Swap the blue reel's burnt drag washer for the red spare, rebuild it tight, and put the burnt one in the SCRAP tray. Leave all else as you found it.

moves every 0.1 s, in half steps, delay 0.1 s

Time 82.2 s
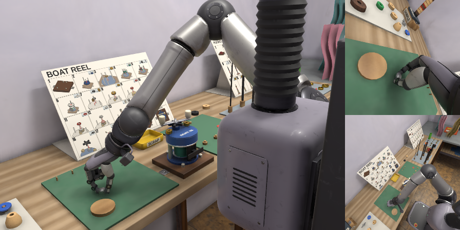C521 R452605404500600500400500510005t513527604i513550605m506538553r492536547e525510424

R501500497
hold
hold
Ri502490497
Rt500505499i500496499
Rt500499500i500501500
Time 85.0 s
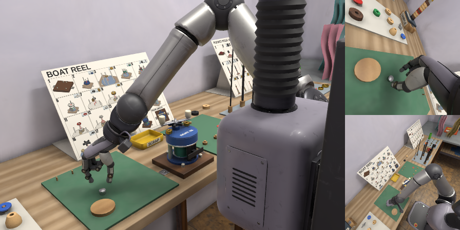C521 R452597404500600500400500509023t512515605i512565606m506537562r492534556e529504419

Ri501515497
hold
hold
hold
R506470504500512500500t500505501i500492500
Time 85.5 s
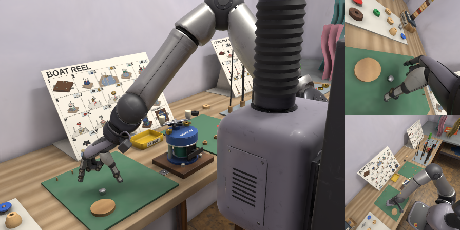C521 R452597404500600500400500509060t513490603i513589604m506537562r492534556e529504419

R515440512500522500500t500509499i500489497
R537414528500530500500t500513494i500485490
R556410544500532500500t500513488i500487487
R573416560500532500500t500511487i501490490
R583426568500532500500t500511491i501490495e615482527
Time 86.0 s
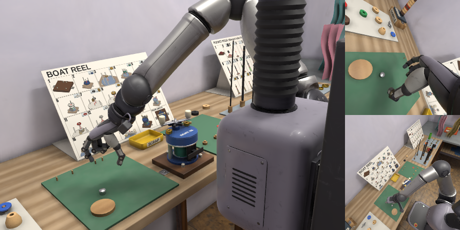C521 R457585409500600500403500525038t513504599i513571596m506537562r492534556e539498418

R589438574499532498500t501511496i501490499e619498541
R592448577499532498500t501510499i500495500e621520558
R596456579499532498500t500504500i500496500e623542570
R597464581502532499500e621564576
R595470582502532499500e615578572
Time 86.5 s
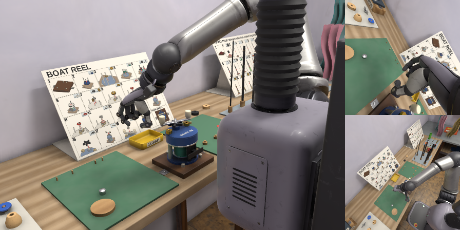C521 R476572425500600499412500547018t514518591i514560591m506537562r492534556e565499428

R591478577502532499500t500501500e601588563
R579488568501534497500e580584552
R565496557501532497500e558576540
R548506543501524497500t500501499i500497499r500500499e541566533
R534510532t500501500i500500501r499500500e533558526
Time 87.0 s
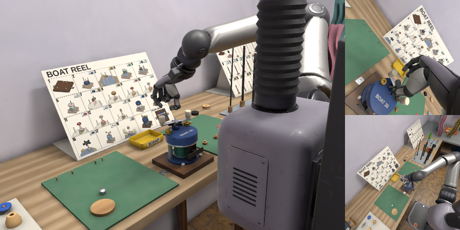C521 R495567441499600499426500567017t514519591i514559591m506537562r492534556e586516442

R521510519r499500500
Ri500501500r500500501
hold
Rr501500500
hold
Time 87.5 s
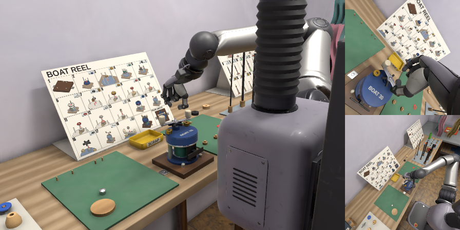C521 R500569445500600500429500571015t514520591i514558591m506537562r491534556e591524445

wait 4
R497498499
hold
hold
hold
R501500497500518500500
R501500497500534500500
R501500497500548500500
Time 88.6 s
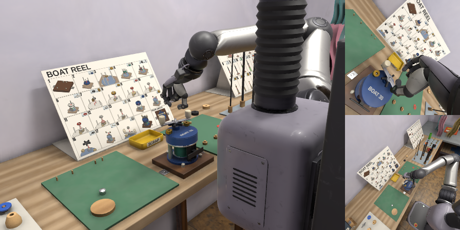C521 R499569445500600500431500573015t514520591i514558591m506537562r492534556e590523445

R501500497502548499500
R501506497502534499500
R501512497500518500500
R501518497
R499520498
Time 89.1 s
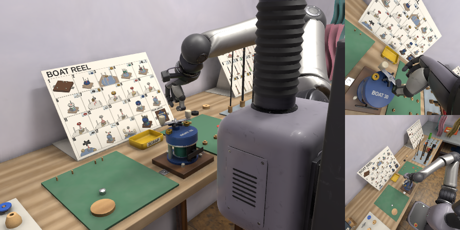C521 R500570445500600500454500589015t514520591i514558591m506537562r492534556e584516442

R499520498e496508509
R497520499e496510509
R499520498
R499520498
R499520498
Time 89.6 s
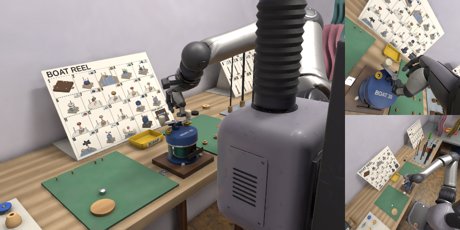C521 R500574445500600499455500589015t514520591i514558591m506537562r492534556e583518444

R499520498
R499520498
R499518498
R499512498
hold
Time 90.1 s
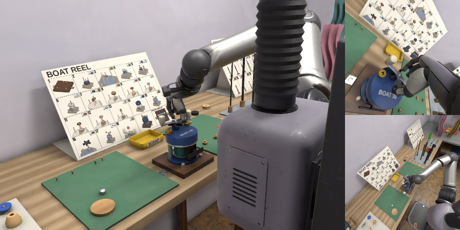C521 R500579445500600500455500589015t514520591i514558591m506537562r492534556e582519445

hold
hold
Rt501509500i501492501
R497500499t501503499i500499500
Rt501504498i501497499m500500499r500500499
Rt501505498i501496498m500500497r500500497
